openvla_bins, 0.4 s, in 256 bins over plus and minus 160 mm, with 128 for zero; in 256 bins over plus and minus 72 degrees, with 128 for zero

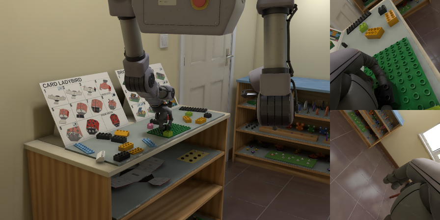R 436 46 1392, 29 94 16, 56 -30 77, 96, tips 15 -12 123, 26 105 124, 5 106 125, -16 106 122, -40 102 103. L 1 90 1764, -1 97 26, -40 23 -88, 15, tips 15 -26 108, 23 -66 110, 5 -45 63, -12 -43 55, -28 -40 51. Base. Camera 1361, 1 -97 -25

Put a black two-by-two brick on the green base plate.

128 128 128 128 128 128 255 128 128 128 128 128 128 128 128 128 128 128 128 128 128 128 128 132 129 128 128 128 1 128 128 128 128 128 128 128 128 128 128 128 128 128 128 128 128 128 128
